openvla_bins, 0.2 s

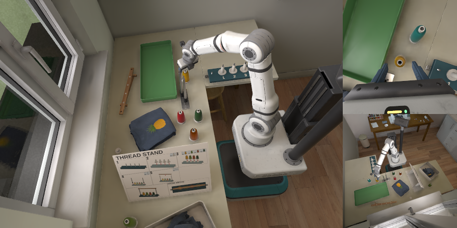R 86 -268 1305, -5 24 97, 88 -45 15, 66. Base. Camera 1907, -11 -51 -85

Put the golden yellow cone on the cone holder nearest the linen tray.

128 133 142 128 128 128 154 128 128 128
